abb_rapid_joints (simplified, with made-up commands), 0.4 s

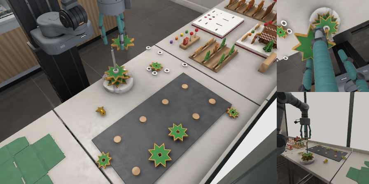R joints -25 18 2 99 -28 95 -38, 483 101 249, 0 0 -100, 29 -96 0, 80. Torso joints 711. Base. Camera 1048 -295 725, -48 42 -77, 69 72 -3
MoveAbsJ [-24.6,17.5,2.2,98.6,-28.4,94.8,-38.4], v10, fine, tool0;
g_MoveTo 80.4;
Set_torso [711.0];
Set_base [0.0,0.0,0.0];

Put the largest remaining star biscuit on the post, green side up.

MoveAbsJ [-22.0,18.9,-2.0,104.0,-27.6,93.0,-41.6], v80, fine, tool0;
g_MoveTo 76.9;
